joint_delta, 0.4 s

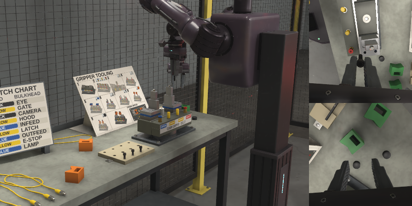R joints 105 42 -122 82 -70 14 -6, 551 -292 161, 0 0 -100, -70 -71 0, 38. L joints 119 -2 -106 90 -73 29 79, 423 -79 277, -1 1 -100, 98 -22 -1, 12. Torso joints 843. Base. Camera -726 1569 657, 59 -77 -25, -79 -61 1

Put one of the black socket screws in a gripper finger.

R500499501501499500502500 L427387430331542486431488 B500500500
